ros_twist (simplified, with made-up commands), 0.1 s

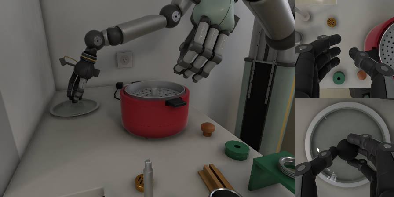R 761 -250 53, 43 -2 -90, -3 -100 1, 31, tips 0 -20 143, 23 13 144, 0 28 147, -23 10 143. L 602 227 224, 43 -12 -89, -28 -96 0, 13, tips 0 16 145, 23 -15 146, 0 -15 147, -23 -15 147. Base. Camera 859 533 300, -45 -83 -34, -87 48 -2

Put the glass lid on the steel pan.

right_twist: {linear: {x: -0.001, y: 0.004, z: 0.038}, angular: {x: 0.00, y: 0.00, z: 0.00}}
right_gripper: {position: 0.016}
right_thumb: {thumb_x: 0.000, thumb_y: 0.000, thumb_z: 0.000}
right_index: {index_x: 0.000, index_y: 0.000, index_z: 0.000}
right_middle: {middle_x: 0.000, middle_y: 0.000, middle_z: 0.000}
right_ring: {ring_x: 0.000, ring_y: 0.000, ring_z: 0.000}
left_twist: {linear: {x: 0.000, y: 0.000, z: 0.000}, angular: {x: 0.00, y: 0.00, z: 0.00}}
left_gripper: {position: 0.014}
left_thumb: {thumb_x: 0.000, thumb_y: 0.000, thumb_z: 0.000}
left_index: {index_x: 0.000, index_y: 0.000, index_z: 0.000}
left_middle: {middle_x: 0.000, middle_y: 0.000, middle_z: 0.000}
left_ring: {ring_x: 0.000, ring_y: 0.000, ring_z: 0.000}
cmd_vel: {linear: {x: 0.000, y: 0.000}, angular: {z: 0.00}}
